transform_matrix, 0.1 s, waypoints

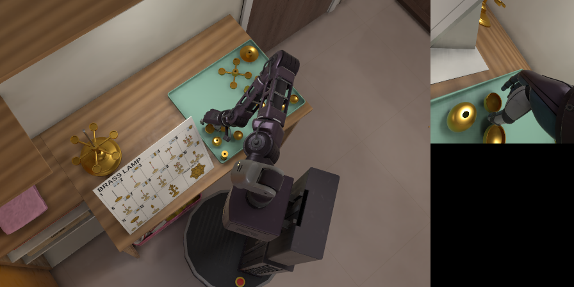R 264 -336 48, 0 0 -100, 99 -13 0, 35, tips 13 6 104, 13 72 106, 5 37 62, -8 34 55, -18 33 50. Base. Camera 166 272 1688, 3 -32 -95, -96 -29 6
matrix: 0.134 0.991 0.003 0.264 0.991 -0.134 -0.002 -0.336 -0.001 0.003 -1.000 0.048; gripper: 0.035; thumb: 0.013 0.006 0.104; index: 0.013 0.072 0.106; middle: 0.005 0.037 0.062; ring: -0.008 0.034 0.055; little: -0.018 0.033 0.050
base: 0.000 0.000 0.000

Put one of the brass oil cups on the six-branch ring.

matrix: 0.142 0.990 0.006 0.265 0.990 -0.142 0.003 -0.335 0.004 0.005 -1.000 0.039; gripper: 0.031; thumb: 0.013 0.011 0.104; index: 0.013 0.068 0.106; ring: -0.008 0.035 0.055
